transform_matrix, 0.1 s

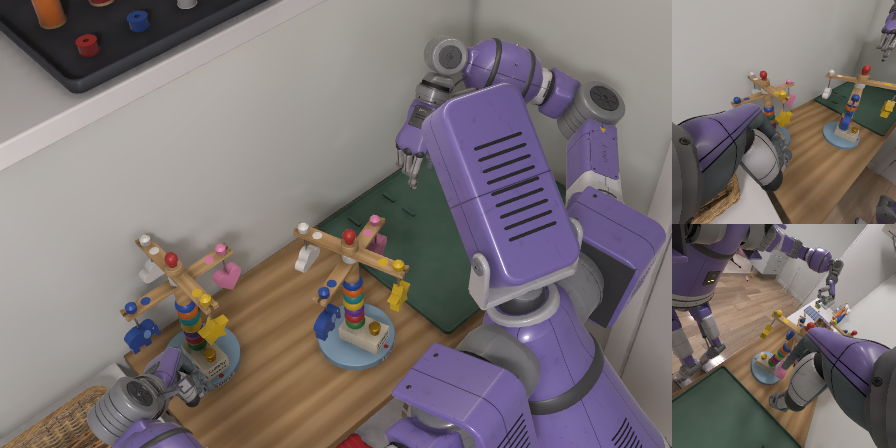R 406 -235 308, 0 0 -100, -10 99 0, 27, tips 15 18 125, 15 76 126, 6 44 74, -10 40 66. L 422 323 267, -25 -43 -87, -87 50 0, 0, tips 21 -44 81, 18 -47 124, 6 -44 74, -10 -40 66. Base. Camera -219 680 1344, 47 -50 -72, -77 -63 -6
right matrix: -0.995 -0.103 0.001 0.406 -0.103 0.995 0.005 -0.235 -0.001 0.005 -1.000 0.308; gripper: 0.027; thumb: 0.015 0.018 0.125; index: 0.015 0.076 0.126; middle: 0.006 0.044 0.074; ring: -0.010 0.040 0.066
left matrix: -0.432 -0.867 -0.250 0.422 -0.752 0.499 -0.432 0.323 0.499 0.001 -0.867 0.267; gripper: 0.000; thumb: 0.021 -0.044 0.081; index: 0.018 -0.047 0.124; middle: 0.006 -0.044 0.074; ring: -0.010 -0.040 0.066
base: 0.000 0.000 0.000

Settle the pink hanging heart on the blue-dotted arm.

done
